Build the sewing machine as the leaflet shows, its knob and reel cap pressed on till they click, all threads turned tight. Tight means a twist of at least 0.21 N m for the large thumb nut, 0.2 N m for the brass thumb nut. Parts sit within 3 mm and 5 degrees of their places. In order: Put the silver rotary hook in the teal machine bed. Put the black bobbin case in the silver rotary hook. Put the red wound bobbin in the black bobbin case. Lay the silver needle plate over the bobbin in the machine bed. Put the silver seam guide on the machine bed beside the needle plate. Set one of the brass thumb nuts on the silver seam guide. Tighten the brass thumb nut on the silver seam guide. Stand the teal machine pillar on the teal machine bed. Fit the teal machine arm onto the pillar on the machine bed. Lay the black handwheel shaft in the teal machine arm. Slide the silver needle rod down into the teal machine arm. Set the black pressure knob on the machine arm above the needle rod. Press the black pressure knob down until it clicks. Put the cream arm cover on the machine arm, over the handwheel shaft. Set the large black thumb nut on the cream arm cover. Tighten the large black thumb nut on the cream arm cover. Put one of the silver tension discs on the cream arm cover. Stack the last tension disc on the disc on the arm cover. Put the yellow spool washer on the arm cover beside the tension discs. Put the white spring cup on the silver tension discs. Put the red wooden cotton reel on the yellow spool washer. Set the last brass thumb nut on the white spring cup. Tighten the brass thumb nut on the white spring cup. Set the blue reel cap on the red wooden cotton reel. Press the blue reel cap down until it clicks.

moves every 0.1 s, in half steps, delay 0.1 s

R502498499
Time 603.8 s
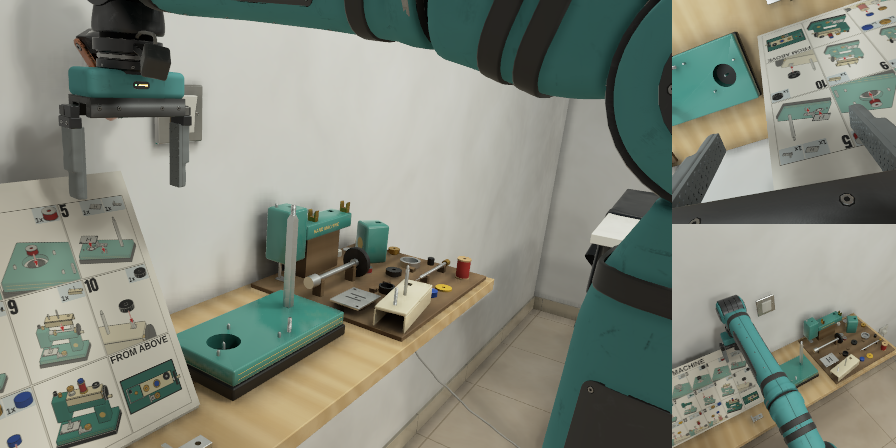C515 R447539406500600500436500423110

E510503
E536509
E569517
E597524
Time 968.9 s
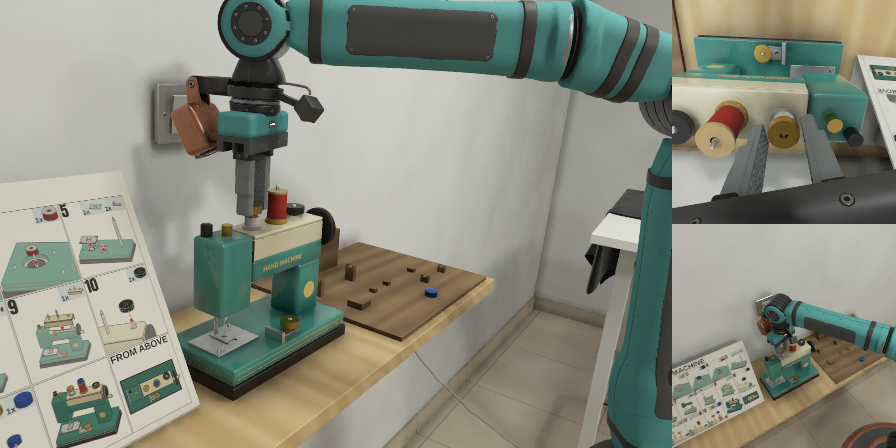C515 R477550434500600500489500401030

R502496500500352500500
R502496500500352500500
R502498501498350499500
R503498502498350499500
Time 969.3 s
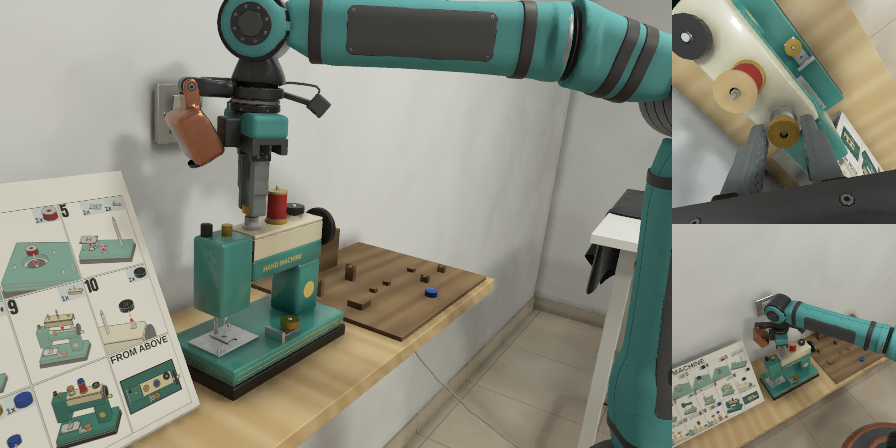C515 R477550434500600501559500419030

R503498500499352501500
R503496500498352501500
R504496500500352500500
R502498502500360500500
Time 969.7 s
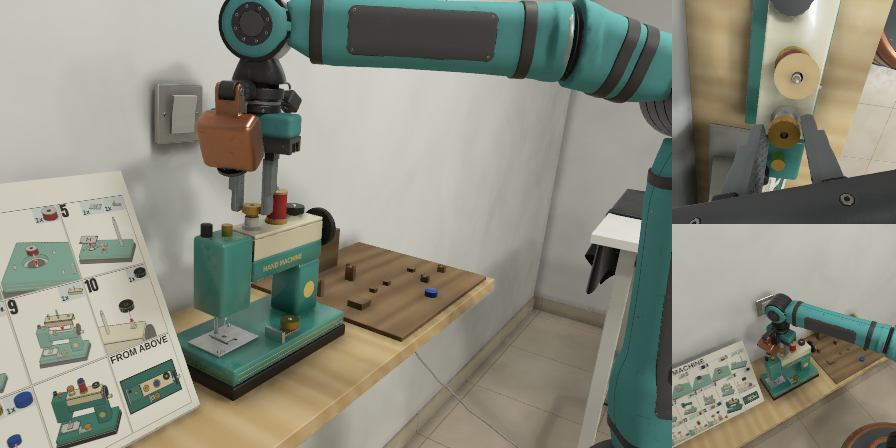C515 R477550434500600500599500490030

R502498500500398500500
R502498500500450500486
R503498499500524500500
R503498499500586500500
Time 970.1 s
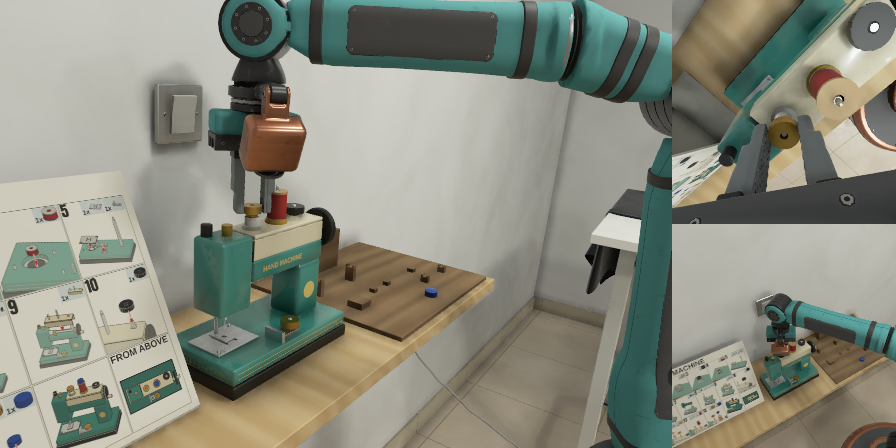C515 R477550434500600500593500538025

R503498499500626500500
R502498499500642500500
R502498500500646500500
R502498500500648500500
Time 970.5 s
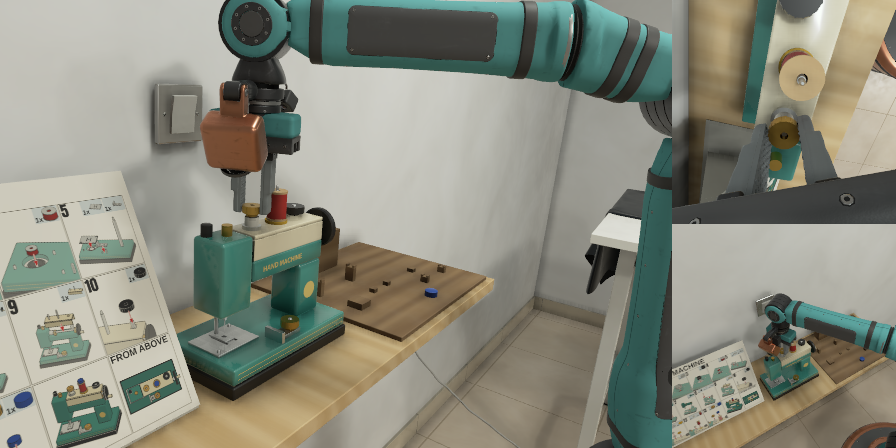C515 R477550434500600500597500475025

R502498499500648500500
R503498501500648500500
R503498500500648500500
R503498499500650500500
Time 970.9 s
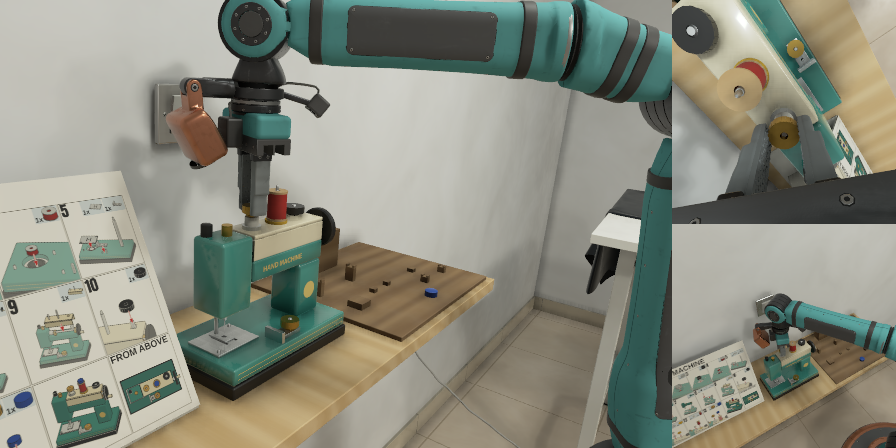C515 R477550434500600500537500407025

R502498501500650500500
R502498500500648500500
R502498500500648500500
R502498500500648500500
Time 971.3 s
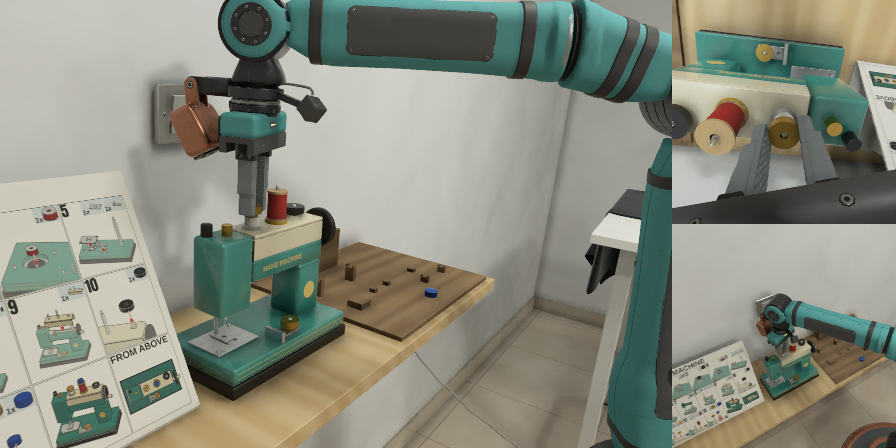C515 R477550434500600500465500406025

R503498501501648502500
R503498500501648502500
R502498501500648500500
R502498501500648500500
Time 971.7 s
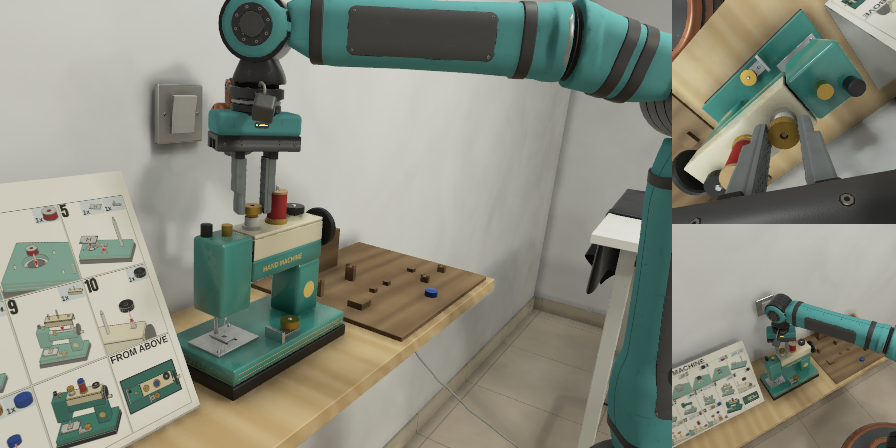C515 R477550433500600500407500463025

R502498501500648500500
R502498502500650500500
R502498502500650500500
R503498501500642500500
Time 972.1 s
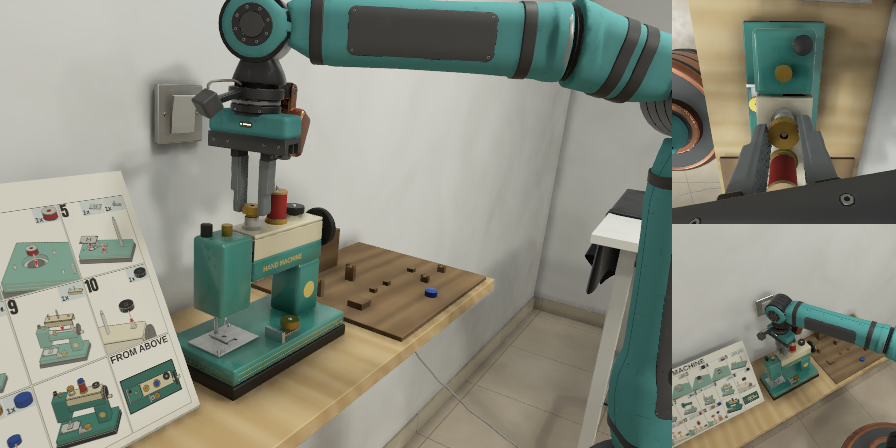C515 R477550433500600500410500544025

R503498501500602500500
hold
R504498501500522500500
hold
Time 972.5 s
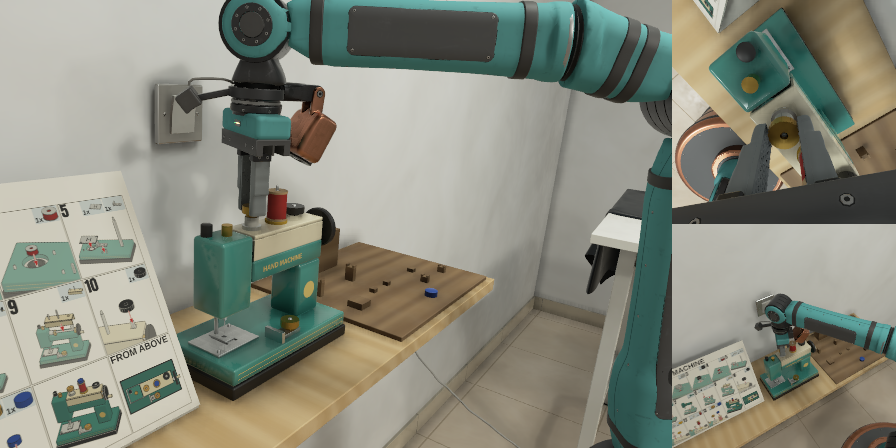C515 R477550434500600500446500584025

hold
hold
R504498500500452500510
R504498500500406500505
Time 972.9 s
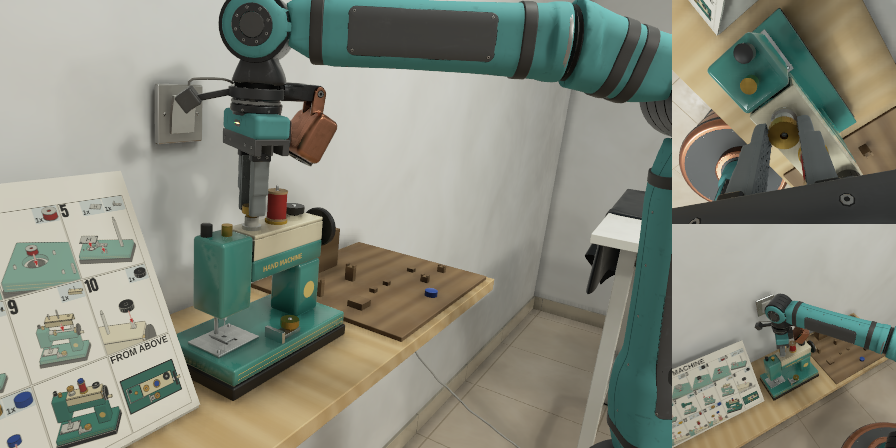C515 R477550434500600500447500585025

R504498501500368500500
R503496500500356500500
R503496500500352500500
R503496501500352500500
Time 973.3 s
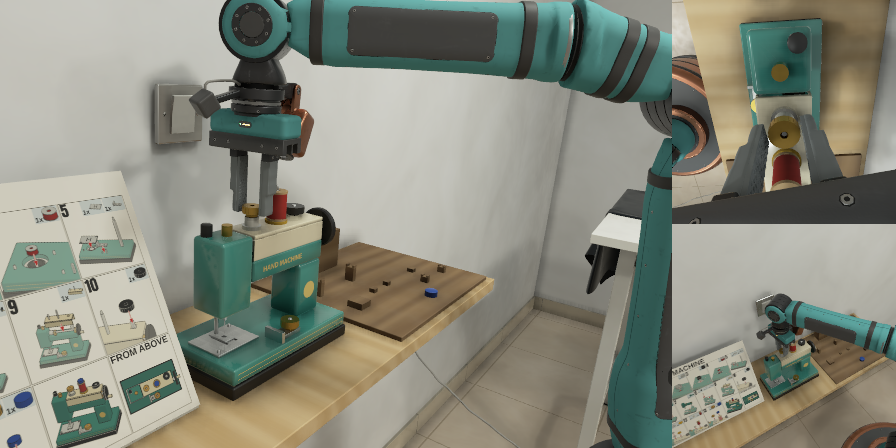C515 R477550434500600500402500521030

R502498500500352500500
R502498500500352502500
R502498500500352502500
R504496502499352502500
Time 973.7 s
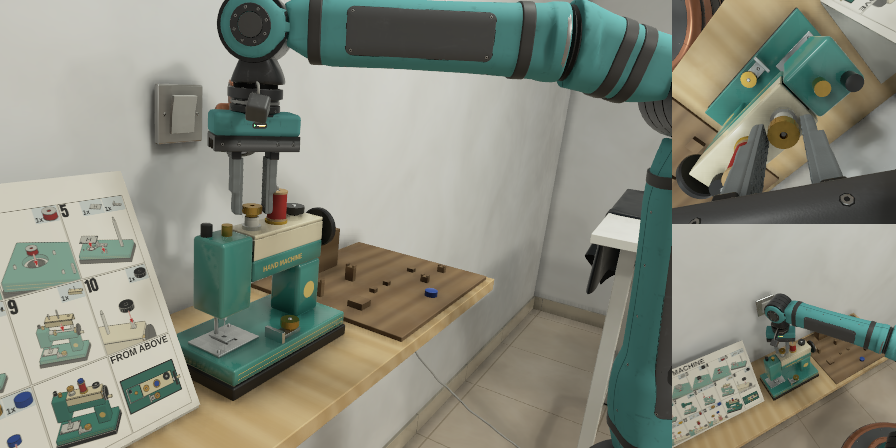C515 R477550434500600500419500441030

R504496501500352500500
R503496500500352500500
R502498499500352500500
R502498499500352500500
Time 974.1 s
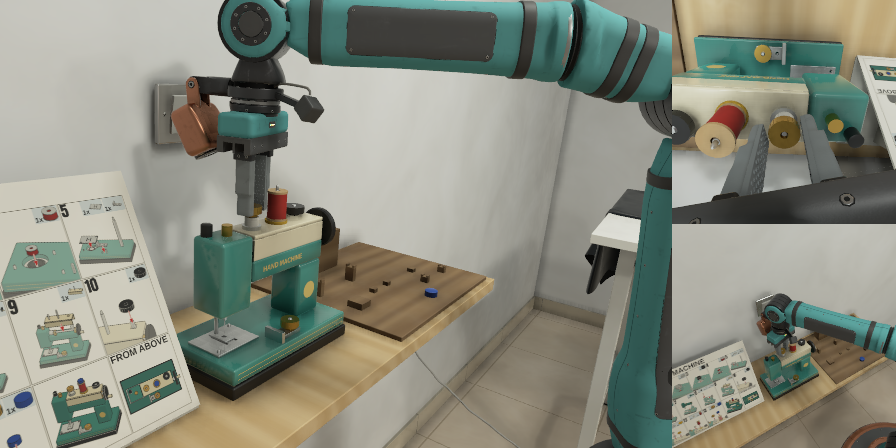C515 R477550434500600500479500402030

R502498500500352500500
R504496500500352502500
R504496501497352501500
R503496502498352499500
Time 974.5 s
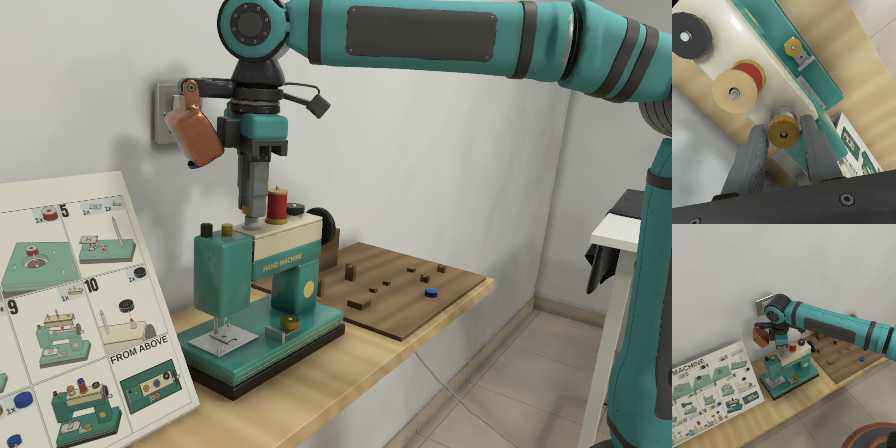C515 R477550434500600500567500426030

R503498500500352500500
R503498500500352500500
R503496501500352500500
R502496502500358500500
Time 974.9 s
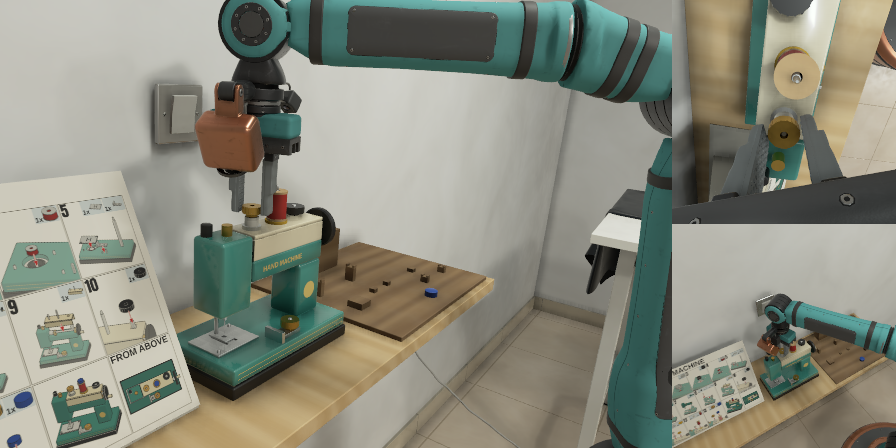C515 R477550434500600500600500500030

R502496500500398500500
R502498498500450500486
R503498499500524500500
R503498499500586500500
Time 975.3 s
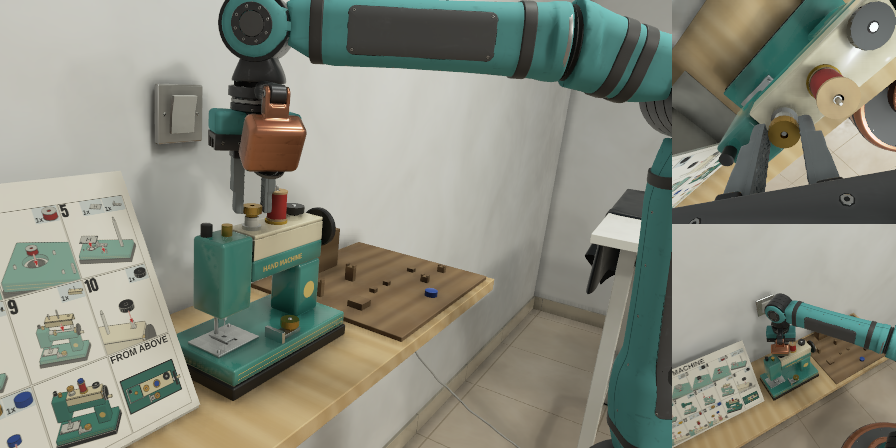C515 R477550434500600500593500538025

R502498501500626500500
R502498500500642500500
R502498500500646500500
R502498500500648500500
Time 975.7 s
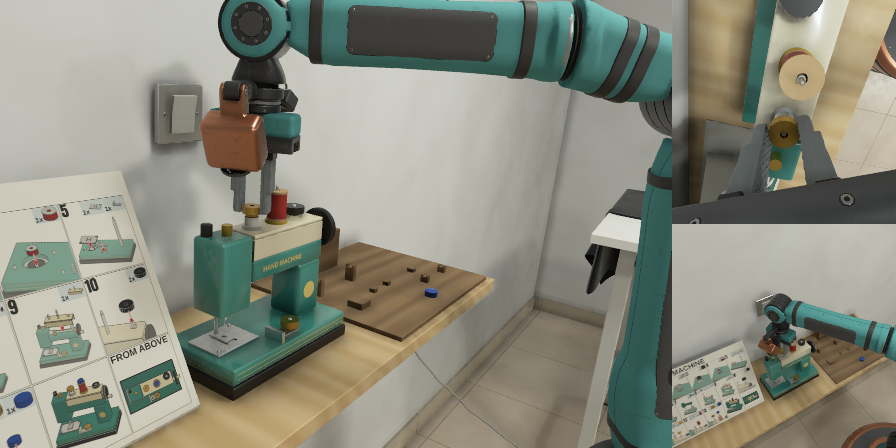C515 R477550434500600500597500475025

R503498501500648500500
R503498501500648500500
R503498500500648500500
R503498499500648500500
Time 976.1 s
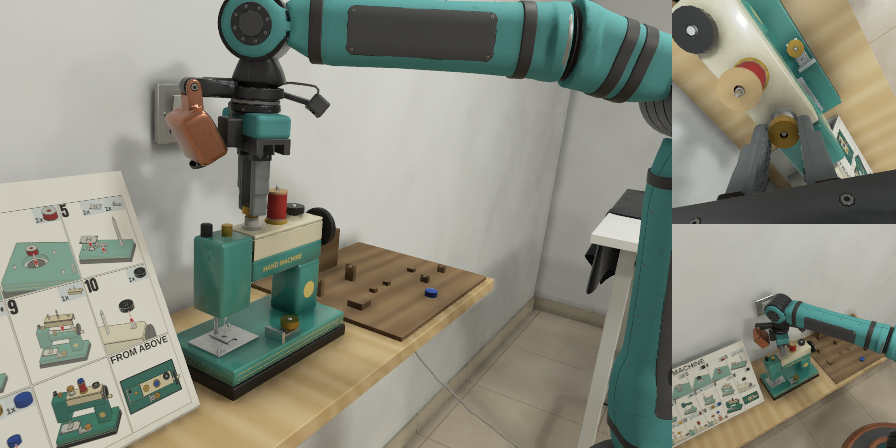C515 R477550434500600500547500412025

R502498501500648500500
R502498500500650500500
R502498500500650500500
R502498501500648500500
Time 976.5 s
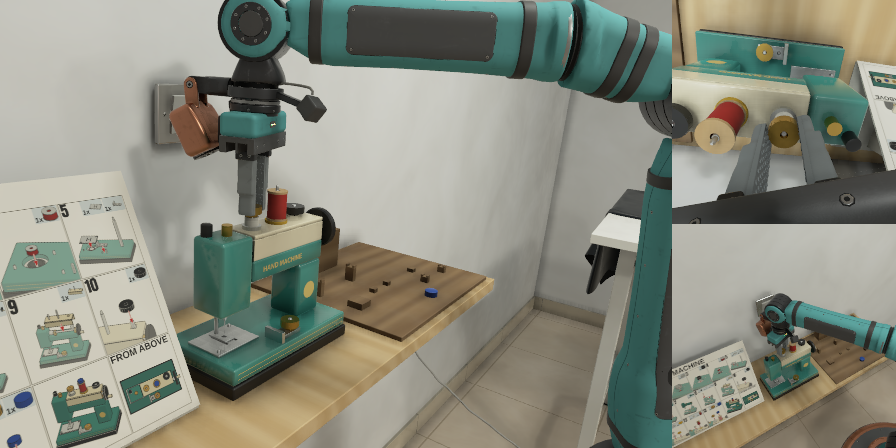C515 R477550434500600500456500410025

R503498501500648500500
R503498500501648502500
R503498500502648501500
R502498501500648500500
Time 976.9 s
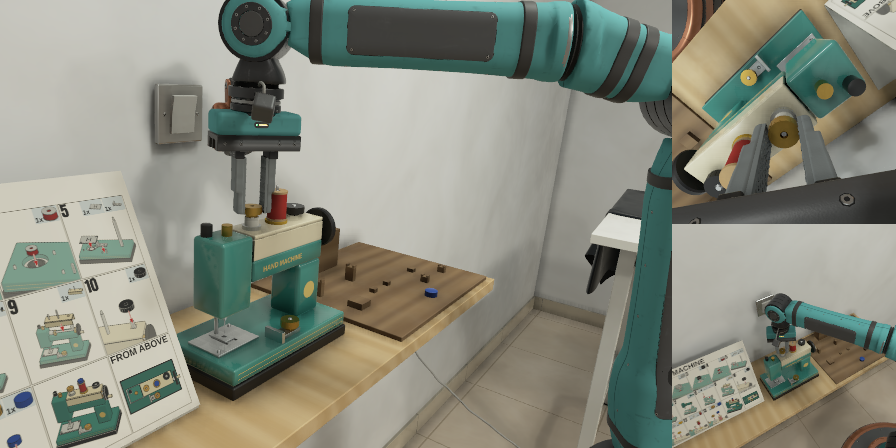C515 R477550434500600500404500473025

R502498501500648500500
R502498500500648500500
R502498502500648500500
R503498501500642500500
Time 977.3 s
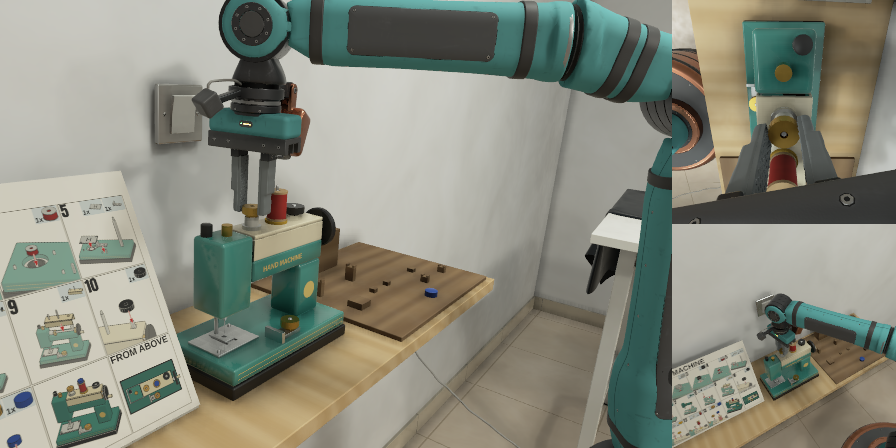C515 R477550434500600500415500553025

R503498501500602500500
R503498500500558500500
hold
hold
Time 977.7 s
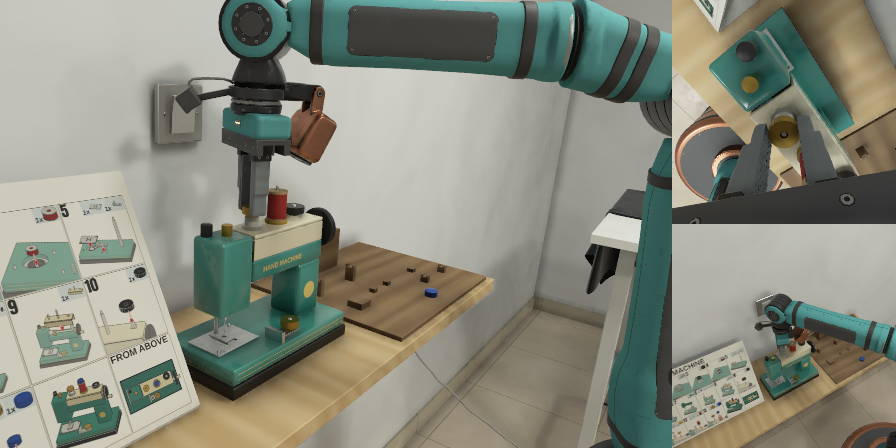C515 R477550434500600500447500585025

hold
hold
R503498502500454500510
R503498502500410500505
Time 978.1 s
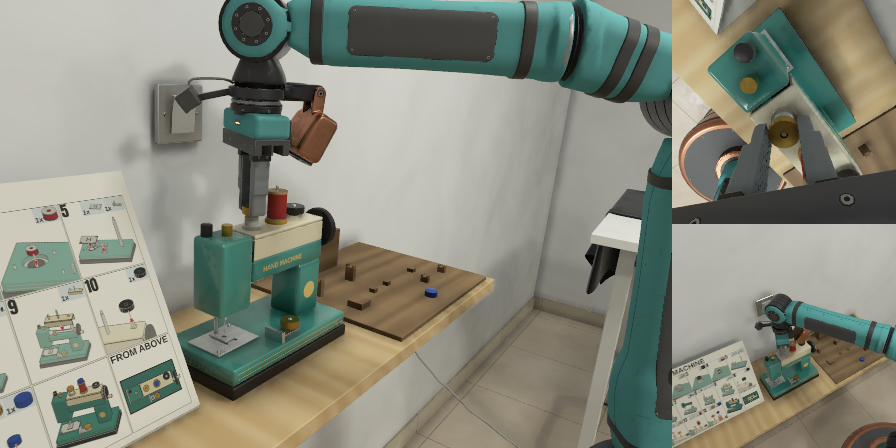C515 R477550434500600500447500585025

R503498499500374500500
R503498500500362500500
R503498500500358500500
R503498501500358500500
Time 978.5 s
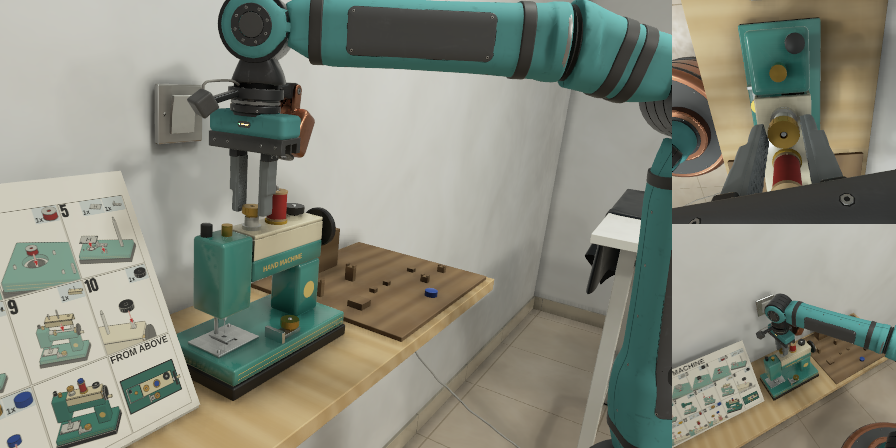C515 R477550434500600500403500523030

R504496499500358500500
R504496500500358500500
R504496501500356502500
R502498501499356502500
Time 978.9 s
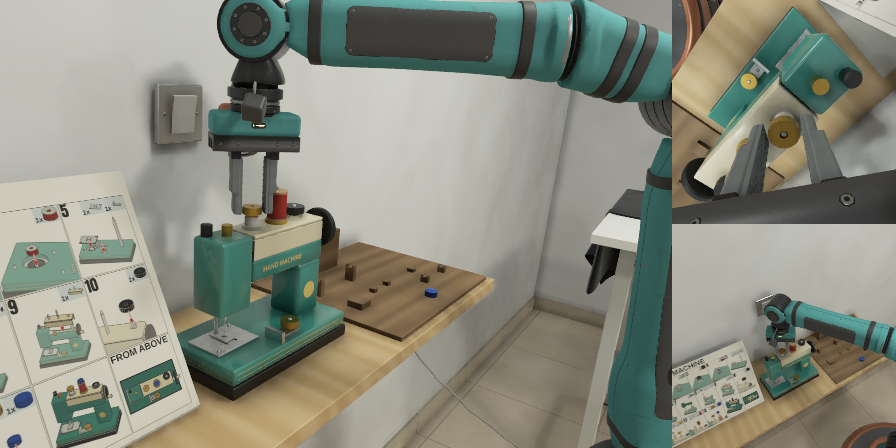C515 R477550434501600500411501455030

R503498499499356502500
R503498500500358500500
R503498501500358500500
R503496501500356500500
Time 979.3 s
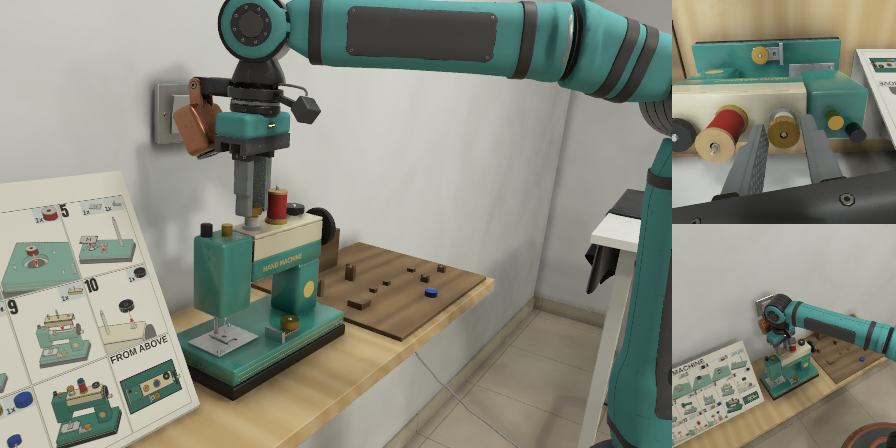C515 R477550434500600500481500402030

R502496500500356500500
R504496500500356500500
R504498501500358500500
R504498502498364499500
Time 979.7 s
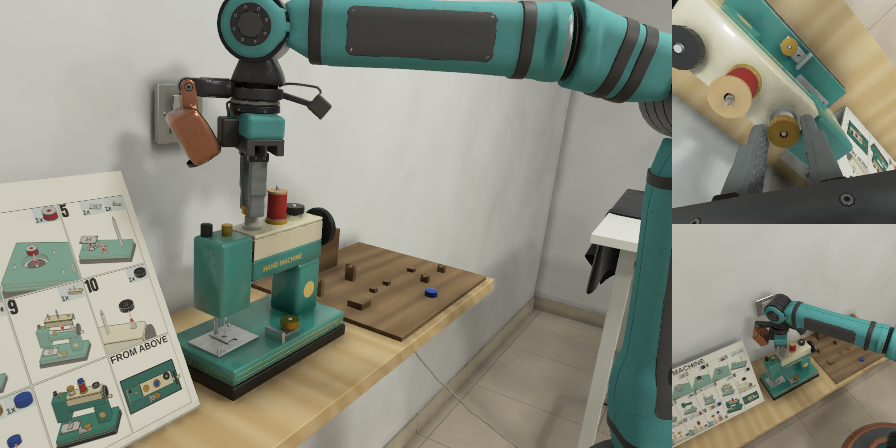C515 R477550434500600501550500413030

R503498500497402500500
R503498500499452501482
R503498500500522500500
R503496501500578500500
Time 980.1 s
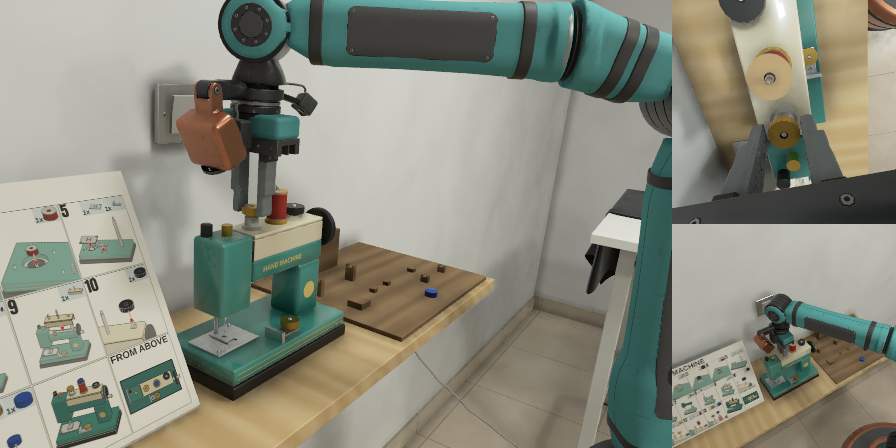C515 R477550434500600500584500445024

R503496501500614500500
R503496500500630500500
R503496500500634500500
R503496499500636500500
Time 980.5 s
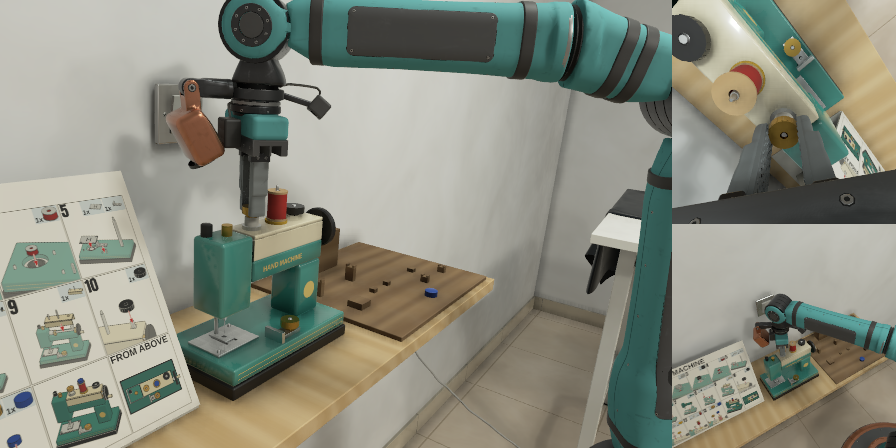C515 R477550434500600500531500405023

R502496501500636500500
R502496500500636500500
R502496500500636500500
R502496501500636500500
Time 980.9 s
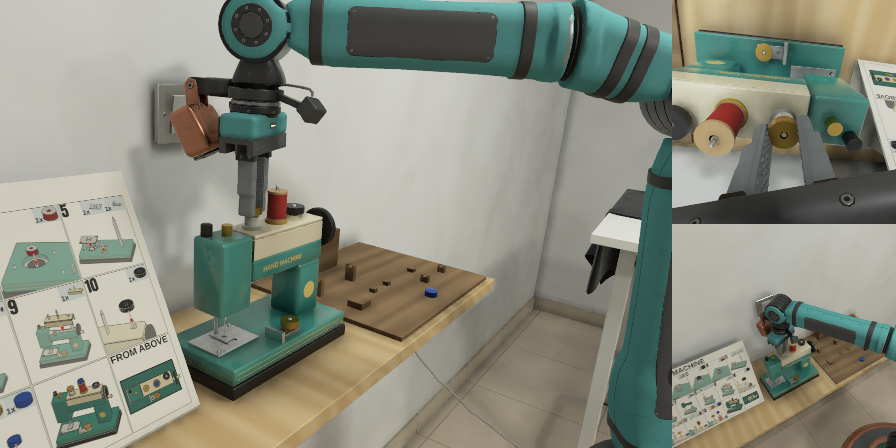C515 R477550434500600500457500410023

R503496501500636500500
R503496500500634500500
R503496500500634500500
R502496501500636500500
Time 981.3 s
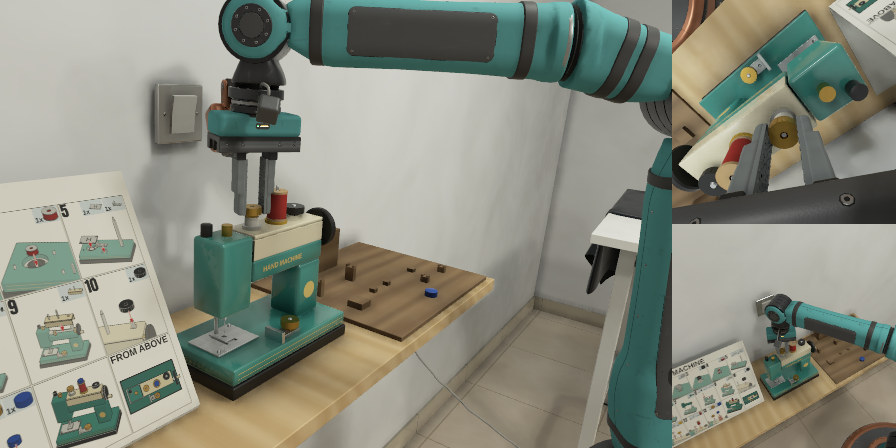C515 R477550434500600500406500465023

R502496501500636500500
R502496500500630500500
R502496500500596500500
hold
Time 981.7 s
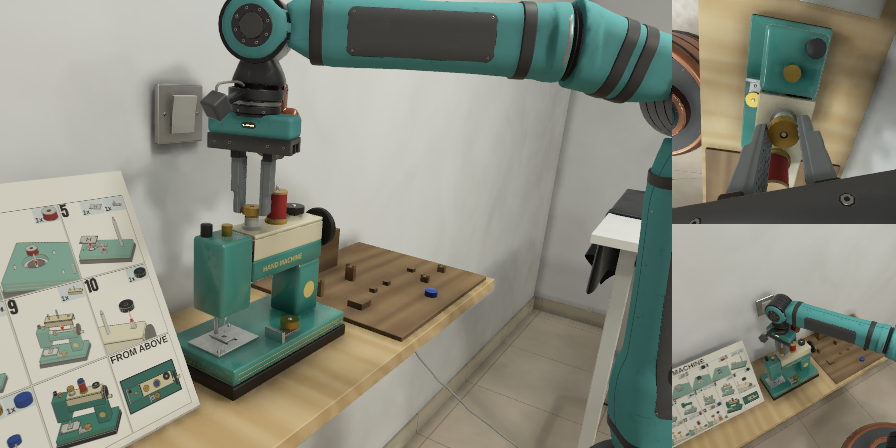C515 R477550434500600500406500533026

hold
R503496501500508500500
hold
hold
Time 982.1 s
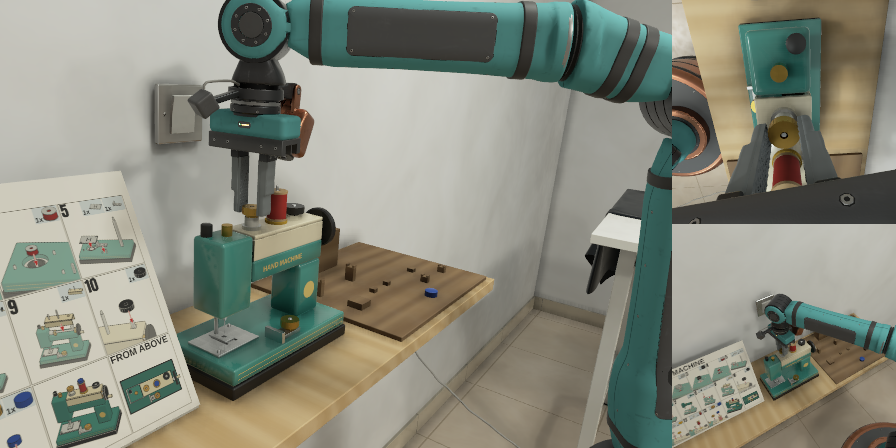C515 R477550434500600500409500542025

hold
R503496501500534500500
R503496501500566500500
R503496501500590500500
R503496501500594500500
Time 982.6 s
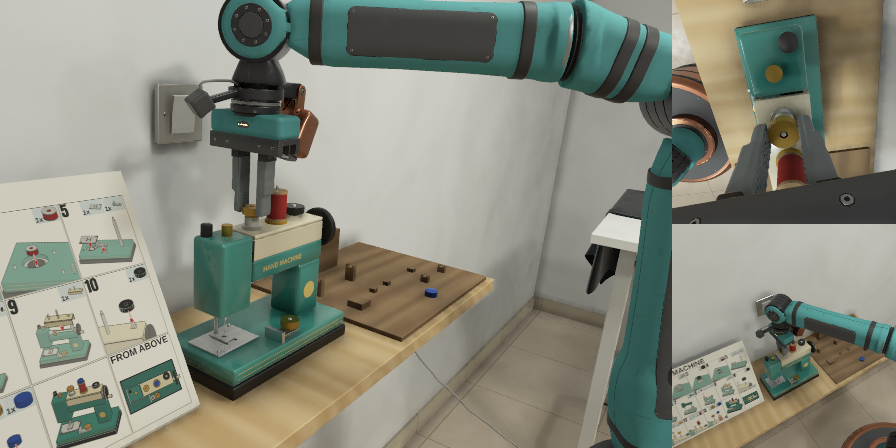C515 R477550434500600500420500560025

R503498500500570500500
hold
hold
hold
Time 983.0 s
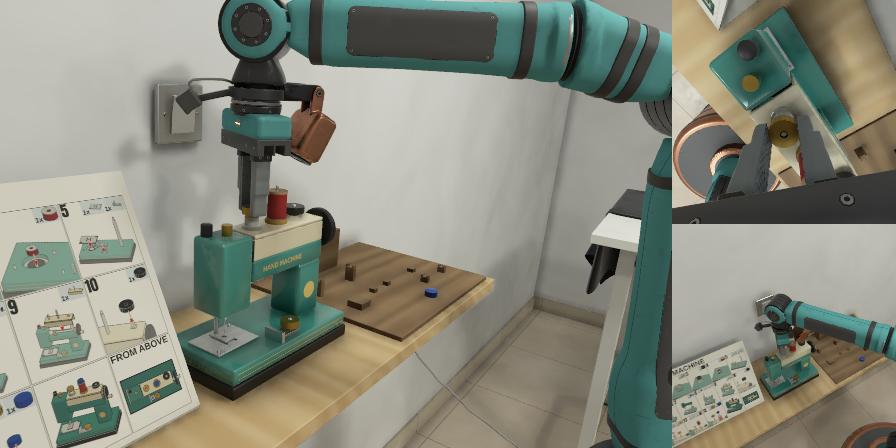C515 R477550434500600500445500584024

hold
hold
R503498499500504500510
R503498499500504500506
hold
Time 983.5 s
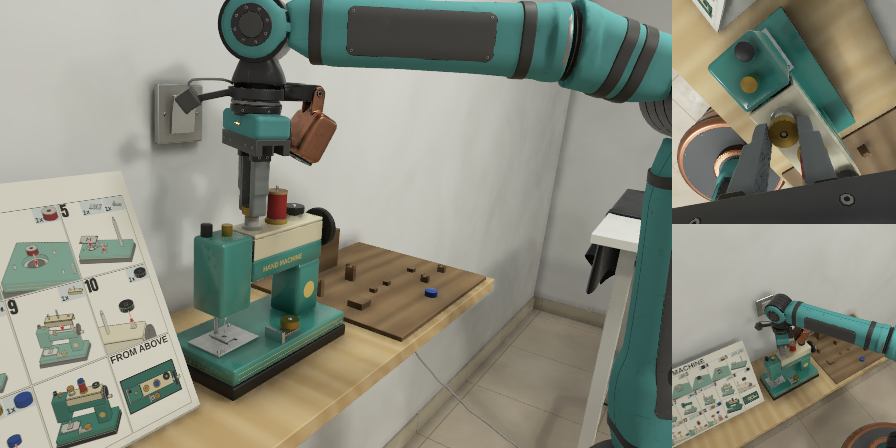C515 R477550434500600500446500584024

hold
hold
hold
R504480500500498500500
R514464497500496500500
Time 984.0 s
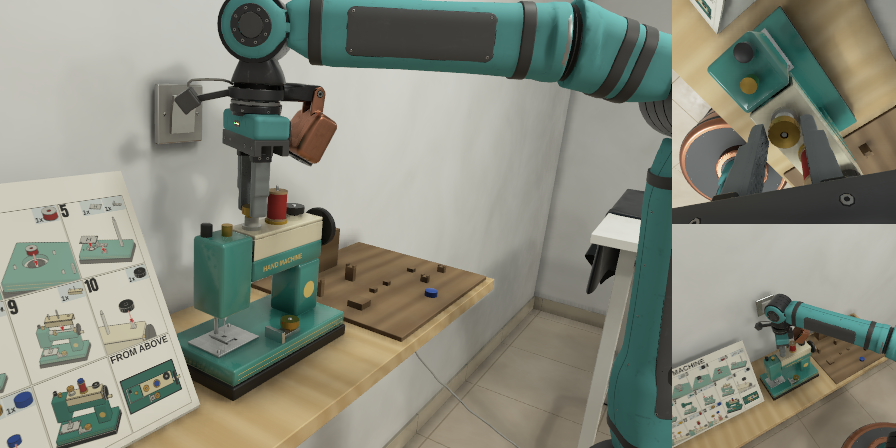C515 R477550434500600500447500585030

R543454487500490500500
R581460480500488500506
R613484492
R628510514499500502500
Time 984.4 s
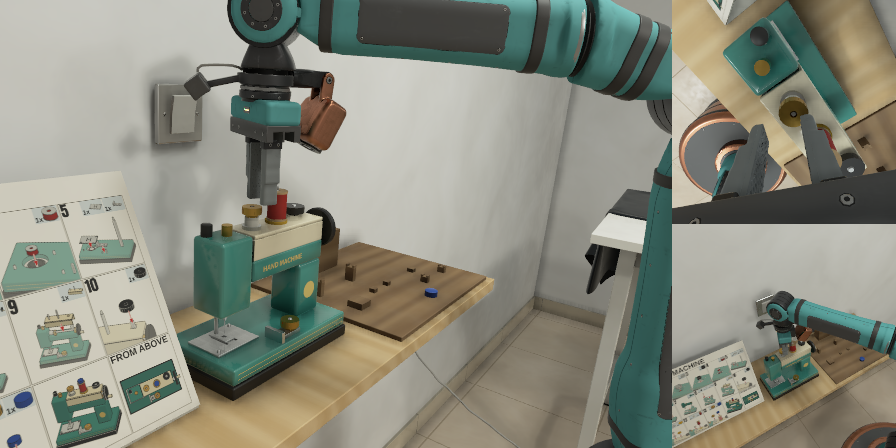C515 R484544432500600500443500582036

R628536540
R621550560500506500500
R615560573
R609564581
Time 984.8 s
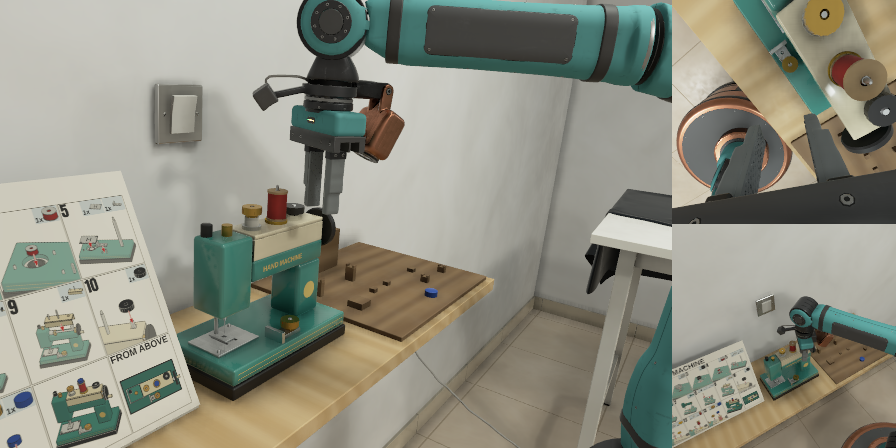C515 R504550438500600500444500583036

R605566584
R604566586500498500500
R603566587502496501500
R604566586
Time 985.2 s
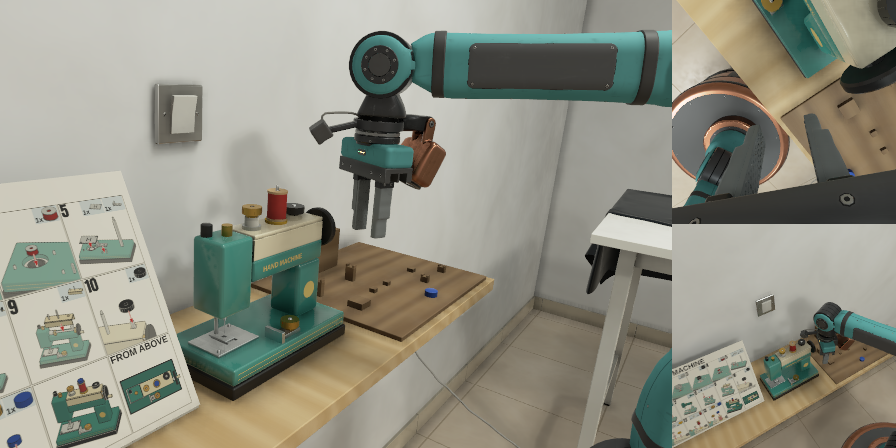C515 R519560450500600499445500583036

R603568586503496499500
R604568585
R600566588501496498500
R598566590
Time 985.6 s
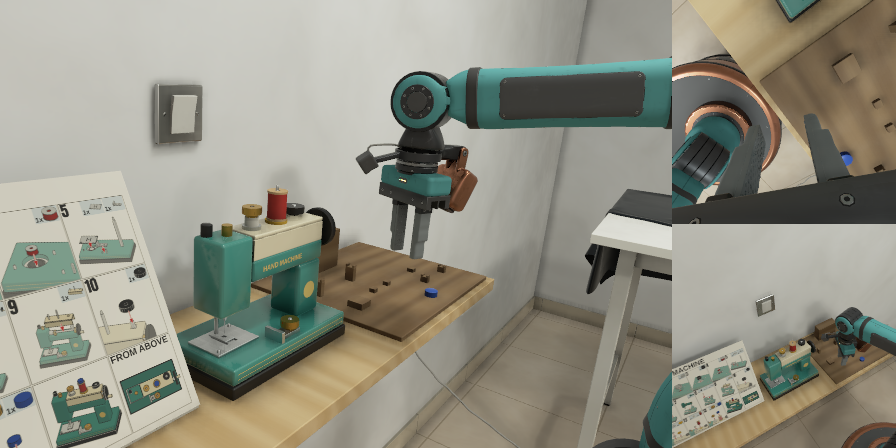C515 R536571464499600499443500582036

R590566598
R578568604503498500500
R553564612
R530556613503498500500
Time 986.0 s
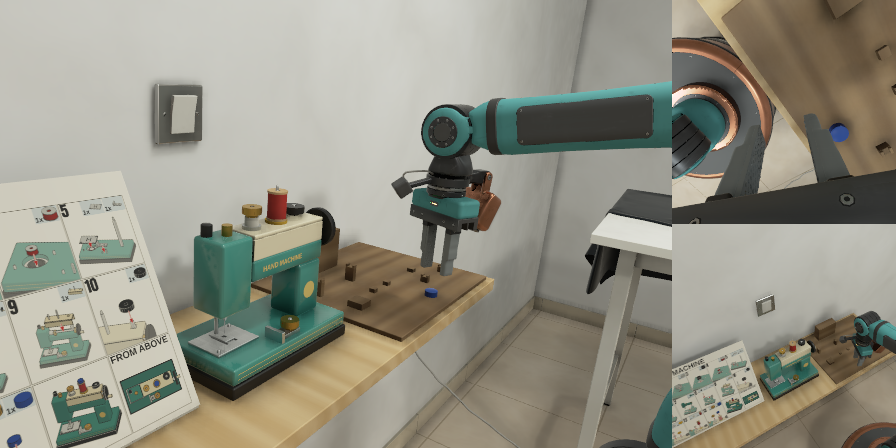C515 R552584481499600499442500581036

R506542598
R494528577
R491514546
hold
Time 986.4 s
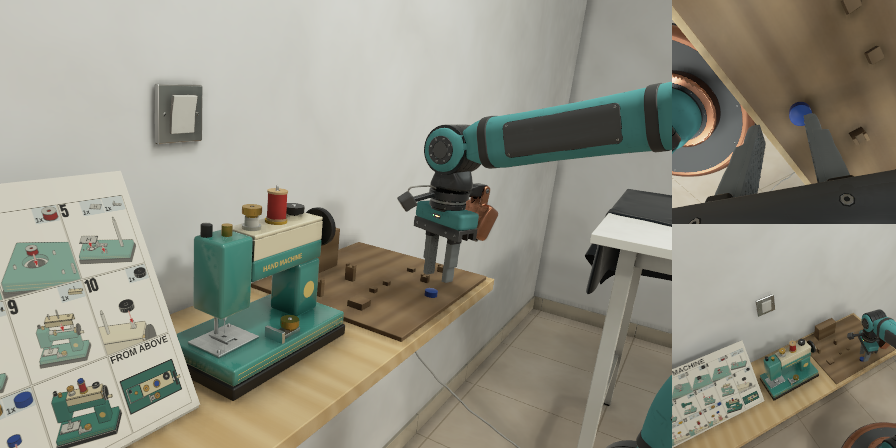C515 R553590495499600499441500581036

hold
R499498502
hold
R500498500
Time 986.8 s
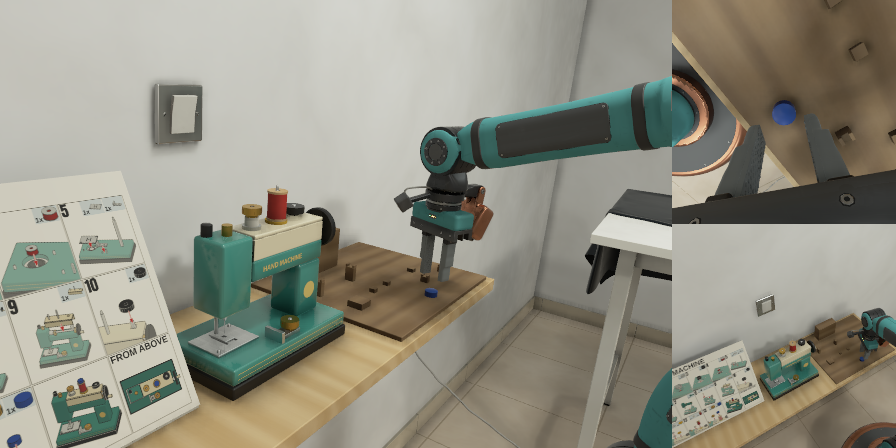C515 R553591498500600500441500581036

hold
hold
R500498497
hold
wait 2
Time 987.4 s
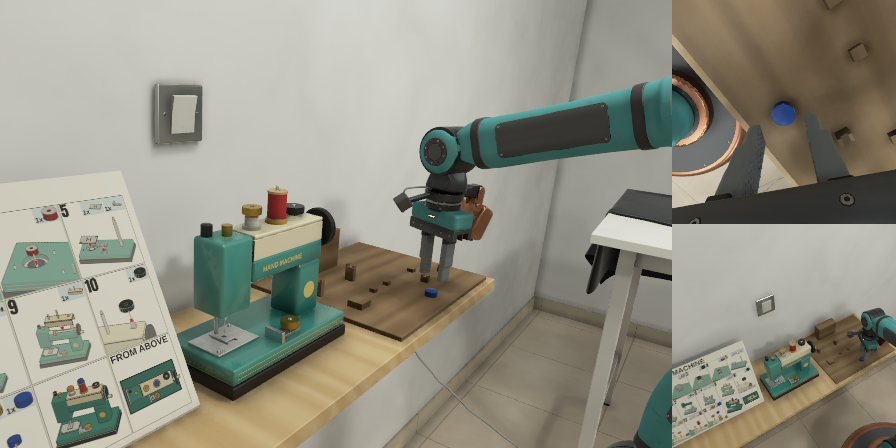C515 R552591498500600500441500581036

R501508498
R501520498
R501532498
R500538500
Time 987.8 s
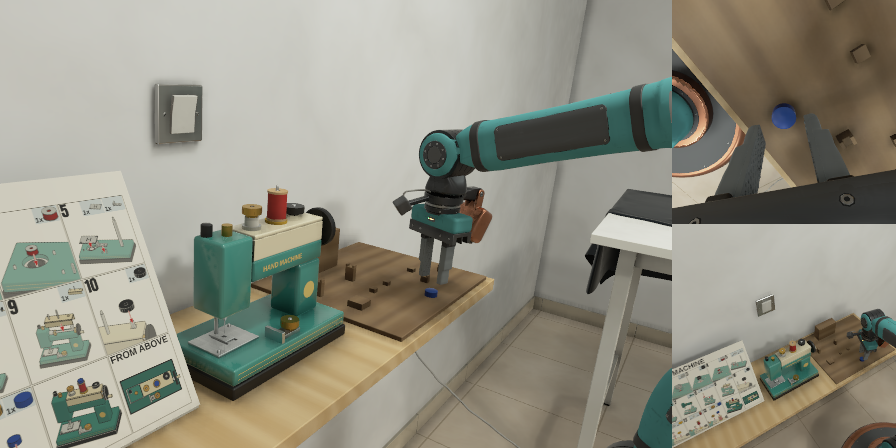C515 R552593498500600500441500581036

R501536498
R501528498
R501516498
hold
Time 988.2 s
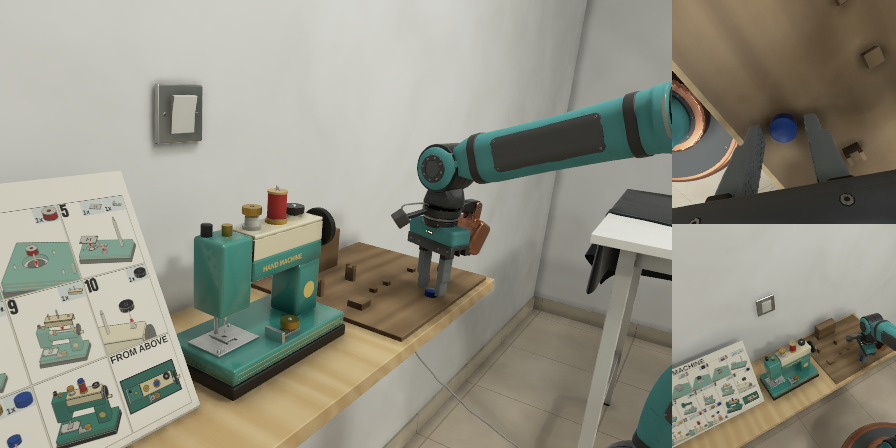C515 R552599498500600500441500581036

hold
hold
R501498498500498500474
hold
hold
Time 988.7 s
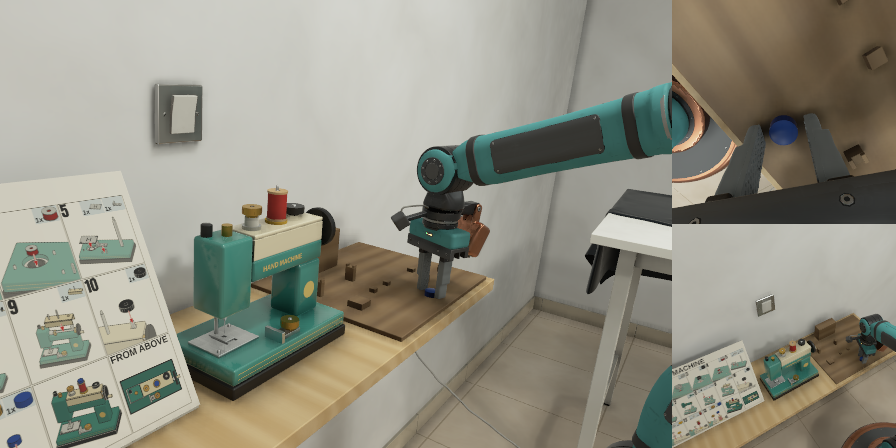C515 R552599498500600500441500580023

hold
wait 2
R501482498
R496462495
R480438483
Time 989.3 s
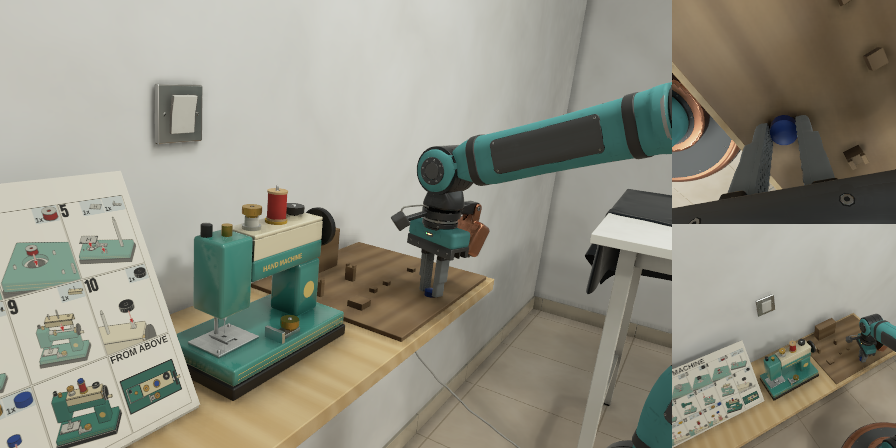C515 R552598498500600500440500580022

R459420467
R438412449
R422408437
R414410428
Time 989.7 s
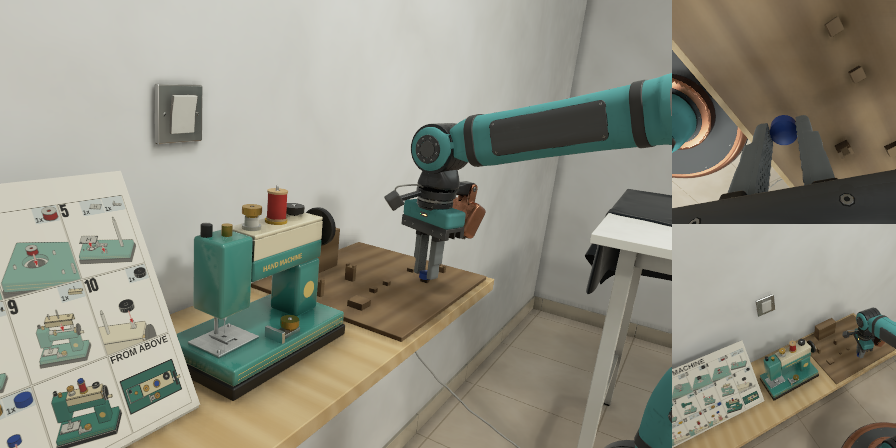C515 R545586493500600500440500580022

R410412426
R409412425
R407414424499502502500
R407414424
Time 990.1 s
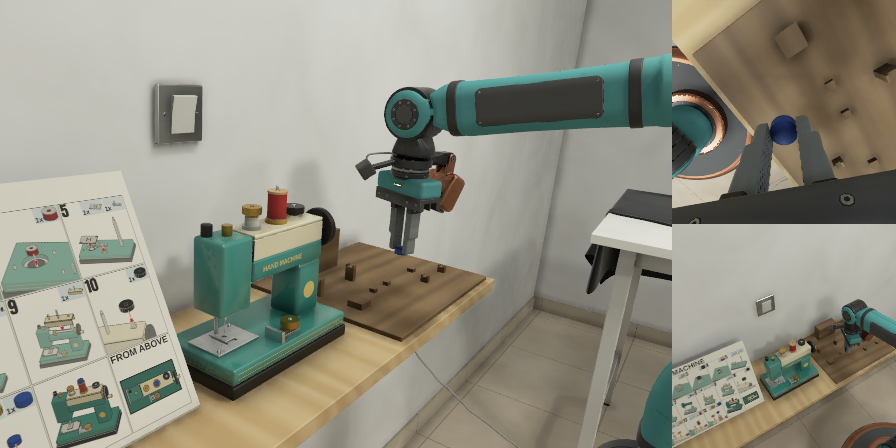C515 R531572481500600501440499580022

R405414423
R408414423
R407414424
R408414423
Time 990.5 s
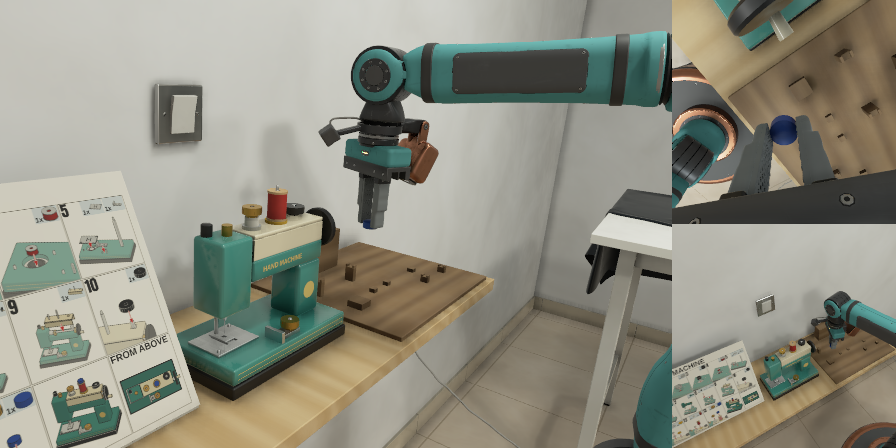C515 R515558469500600501441499581022

R407416425498500499500
R406416425
R406416425
R411422425
